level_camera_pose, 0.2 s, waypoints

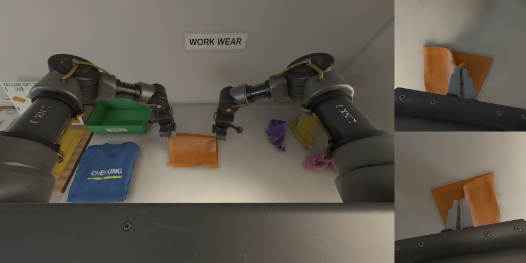R 121 638 378, 0 100 0, -12 0 -99, 3. L -154 638 398, 1 100 0, 12 0 99, 4. Base. Head 0 56. Camera 787, 0 83 56, 100 0 0
R530659345500600500488500401003 L462659349501600500512500599004 B500500500 E500500

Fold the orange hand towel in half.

R531664349500600500488500401005 L462664353500600500512500599006
